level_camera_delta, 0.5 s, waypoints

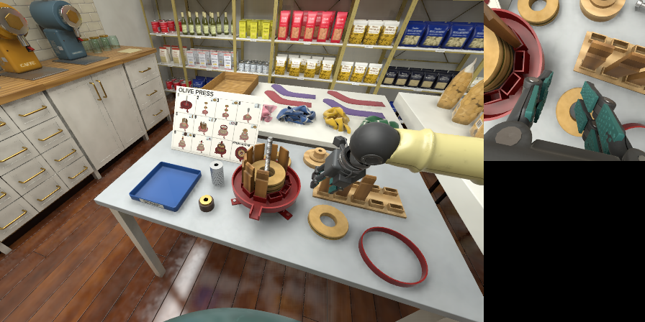R 252 443 427, -6 91 41, 96 17 -24, 46. Head 11 40. Camera 1353, 0 64 77, 100 0 0

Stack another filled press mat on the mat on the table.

R403470540500524500500 E501500
